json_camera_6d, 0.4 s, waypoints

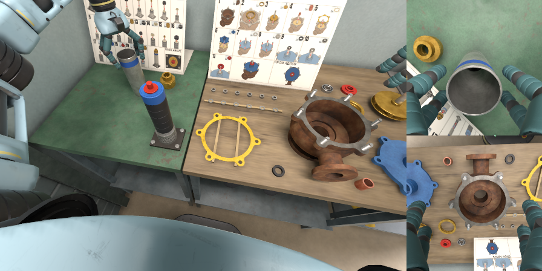R 365 -90 254, 0 53 85, -98 -18 11, 112, tips 19 -66 131, 19 66 131, -19 66 131, -19 -66 131. L -248 -255 539, 8 62 78, -79 52 -33, 66, tips 19 41 131, 19 -41 131, -19 -41 131, -19 41 131. Base. Camera 1289, 0 -53 -85
{"right": {"position": [0.365, -0.090, 0.254], "rotation": [-0.207, 0.830, -0.518, -0.978, -0.176, 0.110], "gripper": 0.112, "thumb": [0.019, -0.066, 0.131], "index": [0.019, 0.066, 0.131], "middle": [-0.019, 0.066, 0.131], "ring": [-0.019, -0.066, 0.131]}, "left": {"position": [-0.248, -0.255, 0.539], "rotation": [0.611, 0.589, -0.529, -0.787, 0.523, -0.327], "gripper": 0.066, "thumb": [0.019, 0.041, 0.131], "index": [0.019, -0.041, 0.131], "middle": [-0.019, -0.041, 0.131], "ring": [-0.019, 0.041, 0.131]}, "base": [0.000, 0.000, 0.000]}

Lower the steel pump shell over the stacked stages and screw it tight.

{"right": {"position": [0.365, -0.089, 0.254], "rotation": [-0.207, 0.830, -0.518, -0.978, -0.176, 0.109], "gripper": 0.112, "thumb": [0.019, -0.066, 0.131], "index": [0.019, 0.066, 0.131], "middle": [-0.019, 0.066, 0.131], "ring": [-0.019, -0.066, 0.131]}, "left": {"position": [-0.248, -0.246, 0.554], "rotation": [0.611, 0.589, -0.529, -0.787, 0.525, -0.325], "gripper": 0.067, "thumb": [0.019, 0.041, 0.130], "index": [0.019, -0.042, 0.131], "middle": [-0.019, -0.041, 0.131], "ring": [-0.019, 0.041, 0.131]}, "base": [0.000, 0.000, 0.000]}
